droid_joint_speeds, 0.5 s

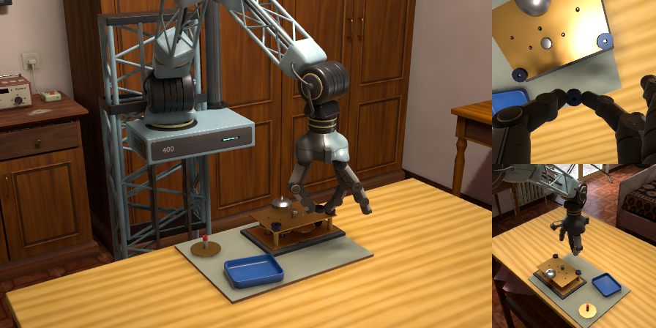R joints 11 35 24 94 -16 55 -49, 752 87 127, -1 1 -100, 36 93 1, 18, tips 0 -22 175, 30 99 175, 0 20 178, -30 99 175. Torso joints 469. Camera 1799 -636 699, -83 43 -35, 46 89 -1

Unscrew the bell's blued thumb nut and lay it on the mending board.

[-0.07, 0.25, -0.08, -0.07, -0.09, -0.19, 0.04, 0.98, 0.000, 0.000, 0.000, 0.000, 0.000, 0.000, 0.000, 0.000, 0.000, 0.000, 0.000, 0.000, 0.000]
